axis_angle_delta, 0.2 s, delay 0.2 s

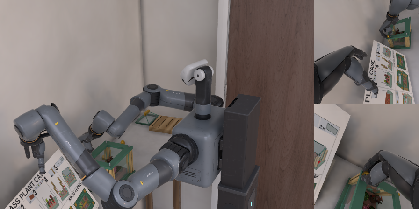R 515 195 170, 0 0 -100, 100 -4 0, 13, tips 18 32 123, 25 58 124, 6 64 125, -14 43 56. L 450 500 333, 1 -1 -100, -76 64 -1, 96, tips 17 13 122, 29 -106 123, 6 -107 125, -18 -107 121. Camera -452 1289 1015, 44 -81 -39, -88 -47 -3

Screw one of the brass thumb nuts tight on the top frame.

right position: 0.1 -0.1 -0.1; rotation: 0.00 0.05 -1.00 11.1; gripper: 0.1; thumb: 0.4 3.6 -1.6; index: -0.1 -2.1 -0.9; middle: 0.0 -2.3 -1.0; ring: 0.0 0.0 0.0
left position: 0.0 0.0 0.0
